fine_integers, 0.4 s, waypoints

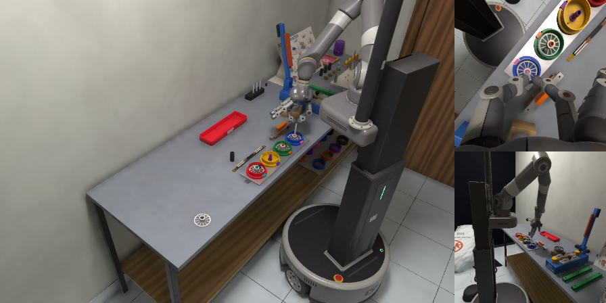R 330 111 939, -16 21 -97, 55 83 8, 3, tips 0 -14 176, 30 125 157, 0 12 178, -30 125 157. Base. Camera -777 1211 1949, 66 -41 -62, -53 -85 0
32963,11070,93893,-8324,-27971,-2251,284,0,-1368,17565,3034,12467,15704,0,1246,17783,-3034,12458,15715,0,0,0

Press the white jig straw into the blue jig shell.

32810,11101,92574,-8324,-27970,-2256,38,0,-925,17470,3034,12472,15730,0,651,17641,-3034,12417,15752,1,0,2
